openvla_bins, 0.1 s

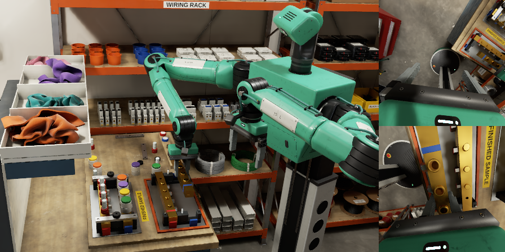R -31 186 1759, -6 91 42, -97 5 -24, 32. L 169 88 1339, -6 90 43, -55 -39 74, 110. Base. Camera 1039, 6 -90 -43

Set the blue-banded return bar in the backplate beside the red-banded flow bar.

130 132 121 129 129 126 1 128 128 128 128 128 128 255 128 128 128
